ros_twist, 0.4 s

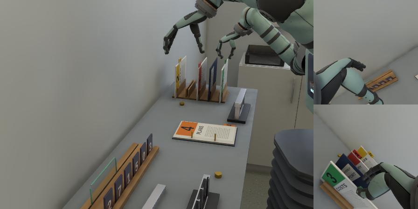R 272 -613 192, 0 0 -100, 96 -26 0, 22, tips 13 22 104, 18 57 105, 3 57 105. L 483 -40 343, 0 0 -100, -100 0 0, 81, tips 13 10 103, 18 -89 104, 3 -90 105. Base. Camera 535 1004 571, 2 -93 -35, -100 -3 1

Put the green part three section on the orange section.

right_twist: {linear: {x: 0.001, y: -0.002, z: -0.037}, angular: {x: 0.00, y: 0.00, z: 0.00}}
right_gripper: {position: 0.017}
right_thumb: {thumb_x: 0.000, thumb_y: 0.009, thumb_z: 0.001}
right_index: {index_x: 0.000, index_y: -0.011, index_z: 0.000}
right_middle: {middle_x: 0.000, middle_y: -0.011, middle_z: 0.000}
left_twist: {linear: {x: 0.000, y: 0.000, z: 0.000}, angular: {x: 0.00, y: 0.00, z: 0.00}}
left_gripper: {position: 0.081}
left_thumb: {thumb_x: 0.000, thumb_y: 0.000, thumb_z: 0.000}
left_index: {index_x: 0.000, index_y: 0.000, index_z: 0.000}
left_middle: {middle_x: 0.000, middle_y: 0.000, middle_z: 0.000}
cmd_vel: {linear: {x: 0.000, y: 0.000}, angular: {z: 0.000}}
